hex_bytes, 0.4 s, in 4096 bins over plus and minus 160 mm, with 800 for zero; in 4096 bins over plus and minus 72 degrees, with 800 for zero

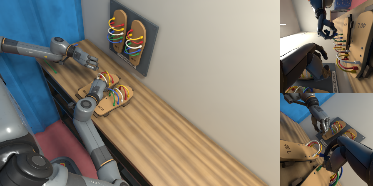R -91 687 597, 30 76 58, 6 -62 78, 0, tips 18 35 108, 24 51 109, 6 45 63, -14 42 56. L -138 646 730, 80 50 32, -52 31 80, 8, tips 17 -29 107, 25 -64 109, 6 -44 75, -13 -41 66. Base. Camera 779, 12 75 65, 99 -15 0

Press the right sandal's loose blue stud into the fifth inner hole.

75D7E08AD8416A65F0FFF800800800800800800800800800800800800800800800800800800EAC800800800800800800800800800800800800800800800
